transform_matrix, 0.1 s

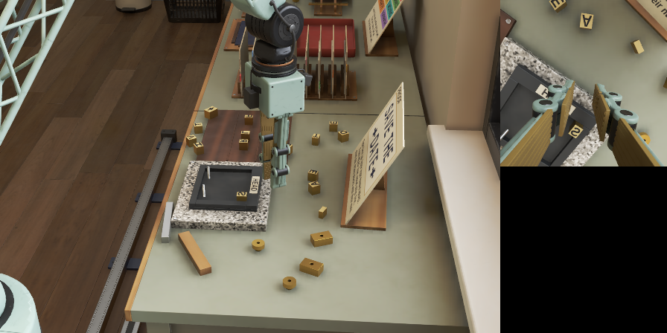R 542 -467 76, -1 1 -100, -84 -54 0, 29. Base. Camera -830 -664 923, 84 15 -51, 17 -99 -2
matrix: 0.540 -0.842 -0.007 0.542 -0.842 -0.540 0.006 -0.467 -0.009 0.003 -1.000 0.076; gripper: 0.029
base: 0.000 0.000 0.000

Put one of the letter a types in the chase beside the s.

matrix: 0.233 -0.972 0.003 0.551 -0.972 -0.233 -0.003 -0.488 0.004 -0.002 -1.000 0.075
